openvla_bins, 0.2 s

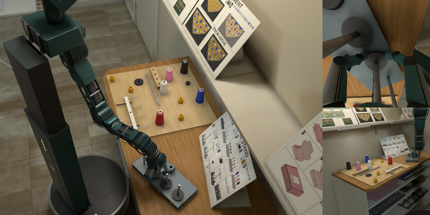R -29 318 1600, -6 66 75, -96 -24 14, 50, tips 0 -32 152, 29 17 152, -30 17 152. Base. Camera 1440, 4 -67 -74

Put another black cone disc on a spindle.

128 128 128 128 128 128 86 128 124 129 134 133 130 121 134 130 128 128 128
